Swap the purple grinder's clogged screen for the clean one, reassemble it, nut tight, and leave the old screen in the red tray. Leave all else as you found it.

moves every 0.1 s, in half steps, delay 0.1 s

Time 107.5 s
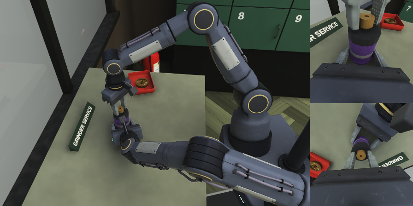C545 R462689423500600500457500410035e533600438 L461710424472542587595500531068e526637335

R502498499500390500500
R501498497500394500500
R502498499502392499500
R502498499500390500500
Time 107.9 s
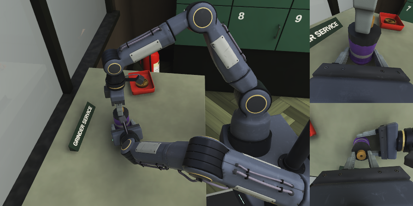C545 R462689423500600500534500406035e532602442 L461710424472542587595500531068e526637335

R502498499500392500500
R502498499500392500500
R504498498500392500500e494514522
R502498499500390500500
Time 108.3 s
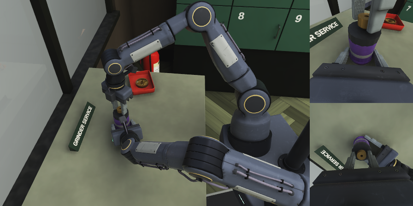C545 R462689423500600500590500457035e532604446 L461710424472542587595500531068e526637335

R502500499500392500500
R501500497500392500500
R504498498500392500500
R502496499501392502500
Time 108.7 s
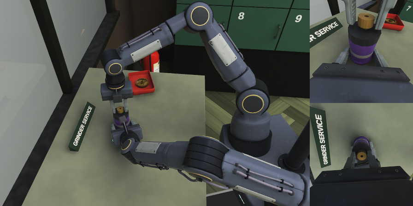C545 R461689423500600500595500533035e531607450 L461710424472542587595500531068e526637335

R502498499501392502500
R502500499500392500500e494520520
R504500498500390500500
R502498499500392500500
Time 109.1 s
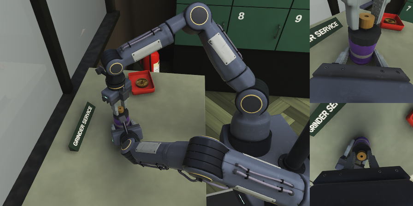C545 R461689423500600500544500590035e531610454 L461710424472542587595500531068e526637335

R502496499500394500500
R502498499500400500500
R504500498500436500500
R503498497500476500500
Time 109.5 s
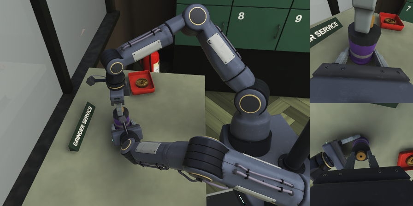C545 R461689423500600500480500598035e530612457 L461710424472542587595500531068e526637335

hold
R501498497500500500465
R502498499
hold
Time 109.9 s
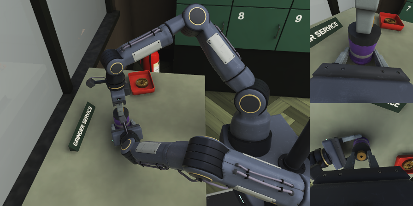C545 R461689423500600500478500597035e530612457 L461710424472542587595500531068e526637335

hold
hold
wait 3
R502498499500544500500e498500496
R502498499500586500500
